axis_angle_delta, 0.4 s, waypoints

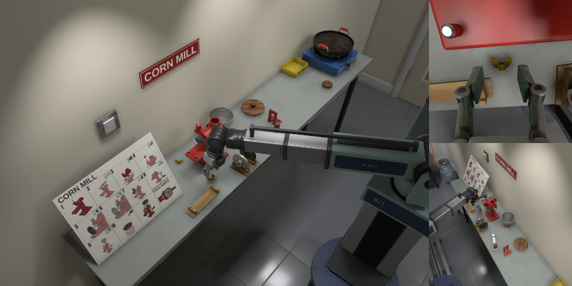R 340 -672 64, -1 -16 -99, -100 7 0, 47. Base. Camera 1062 -35 1275, -51 -44 -74, -65 76 0

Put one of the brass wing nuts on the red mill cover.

position: -0.2 -0.7 -4.6; rotation: -0.12 0.15 0.98 1.3
base: 0.0 0.0 0.0
